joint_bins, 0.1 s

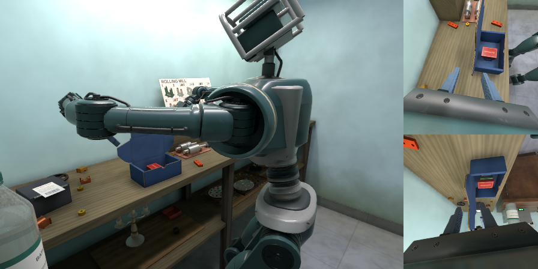R joints 94 61 -92 117 -83 46 -23, 477 -127 203, 36 62 -70, -93 31 -20, 40. L joints 94 36 -94 63 132 -75 -91, 578 138 189, -5 -65 -75, -93 31 -20, 50. Torso joints 408. Base. Camera -123 724 449, 45 -85 -27, -88 -47 0

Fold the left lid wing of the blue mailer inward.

123 125 129 124 130 121 123 93 125 123 131 117 132 123 123 116 128 128 128 128
